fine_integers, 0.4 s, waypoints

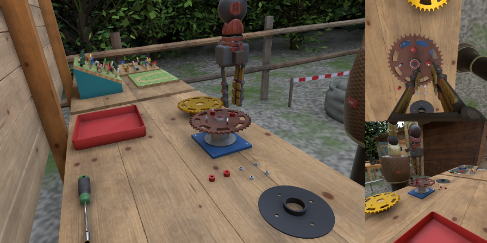R 642 106 154, 1 1 -100, -89 -45 -1, 28. Base. Camera 711 877 435, 12 -90 -41, -99 -9 -8
64225,10616,15431,-26645,16393,20,2796,0,0,0

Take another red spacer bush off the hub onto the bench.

63886,9640,11628,-26717,16432,4,2794,-8,16,0
